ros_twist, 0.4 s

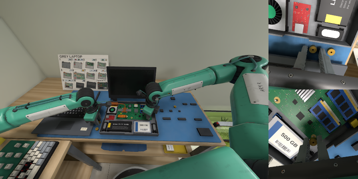R 419 -179 843, 0 0 -100, 69 -72 0, 17. L 465 131 830, -1 -1 -100, -97 26 0, 26. Base. Camera 137 -19 1341, 73 -17 -66, -23 -97 0

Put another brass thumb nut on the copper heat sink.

right_twist: {linear: {x: 0.000, y: 0.000, z: 0.000}, angular: {x: 0.00, y: 0.00, z: 0.00}}
right_gripper: {position: 0.000}
left_twist: {linear: {x: 0.002, y: 0.000, z: -0.027}, angular: {x: 0.01, y: 0.00, z: 0.00}}
left_gripper: {position: 0.026}
cmd_vel: {linear: {x: 0.000, y: 0.000}, angular: {z: 0.000}}
